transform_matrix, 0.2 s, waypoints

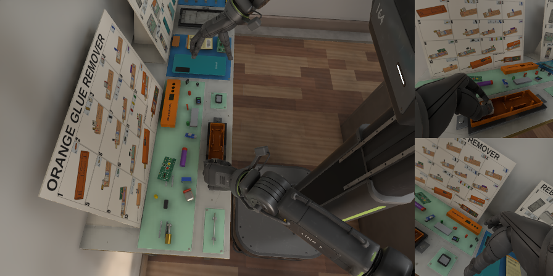R 376 -227 144, 0 21 -98, 100 0 0, 81, tips 13 -10 103, 18 89 104, 3 90 105, -11 90 102, -24 88 86. L 349 41 40, 5 -62 -78, -100 -8 0, 2, tips 13 -29 104, 14 -49 105, 5 -37 54, -9 -36 48, -18 -35 44. Base. Camera 369 298 687, 1 -45 -89, -100 -6 2
right matrix: 0.004 1.000 0.001 0.376 0.978 -0.005 0.209 -0.227 0.209 0.000 -0.978 0.144; gripper: 0.081; thumb: 0.013 -0.010 0.103; index: 0.018 0.089 0.104; middle: 0.003 0.090 0.105; ring: -0.011 0.090 0.102; little: -0.024 0.088 0.086
left matrix: 0.059 -0.997 0.053 0.349 -0.780 -0.079 -0.620 0.041 0.623 -0.004 -0.782 0.040; gripper: 0.002; thumb: 0.013 -0.029 0.104; index: 0.014 -0.049 0.105; middle: 0.005 -0.037 0.054; ring: -0.009 -0.036 0.048; little: -0.018 -0.035 0.044
base: 0.000 0.000 0.000

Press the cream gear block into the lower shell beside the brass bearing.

right matrix: -0.006 1.000 0.001 0.376 0.977 0.005 0.212 -0.227 0.212 0.002 -0.977 0.144
left matrix: 0.059 -0.997 0.054 0.349 -0.777 -0.079 -0.624 0.041 0.627 -0.005 -0.779 0.039; gripper: 0.000; thumb: 0.013 -0.038 0.101; index: 0.015 -0.042 0.102; middle: 0.005 -0.037 0.053; ring: -0.008 -0.035 0.048; little: -0.018 -0.035 0.043
